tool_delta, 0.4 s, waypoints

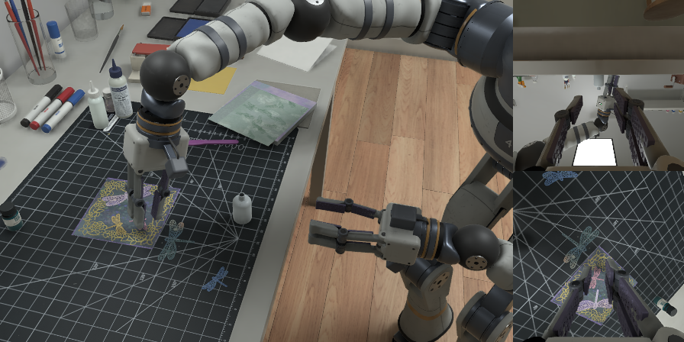R -176 598 569, -22 96 -18, -83 -28 -49, 22. L 105 611 560, -97 0 26, -26 0 -97, 52. Camera 648, 0 67 74, 100 0 0

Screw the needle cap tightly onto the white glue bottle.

R495477482508512448508 L510498569500500500500
